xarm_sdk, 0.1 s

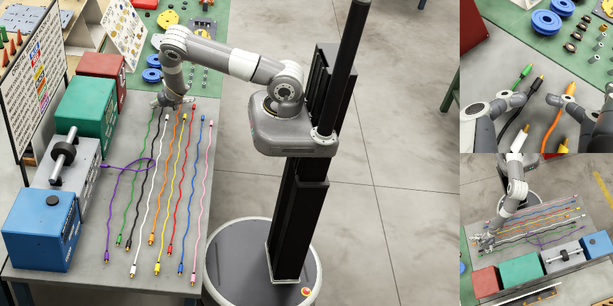R 465 -494 36, 15 -65 -75, -92 -38 14, 32, tips 0 -29 158, 30 125 157, 0 27 160, -30 124 157. Base. Camera 465 1417 1490, -13 -73 -67, -99 8 9
arm.set_servo_cartesian([465.4, -493.8, 36.4, 169.4, -40.5, -60.8])
arm.set_gripper_position(179)
arm.move_thumb(0.0, -28.6, 158.0)
arm.move_index(30.3, 124.6, 156.7)
arm.move_middle(0.0, 26.7, 160.3)
arm.move_ring(-30.3, 124.4, 157.3)
base.move(0.0, 0.0, 0.0)

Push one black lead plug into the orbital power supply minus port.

arm.set_servo_cartesian([466.8, -500.0, 32.3, 169.4, -40.5, -61.3])
arm.set_gripper_position(150)
arm.move_thumb(0.0, -24.6, 158.1)
arm.move_index(30.3, 124.3, 157.1)
arm.move_middle(0.0, 22.7, 160.3)
arm.move_ring(-30.3, 124.4, 157.2)
base.move(0.2, 0.0, 0.0)
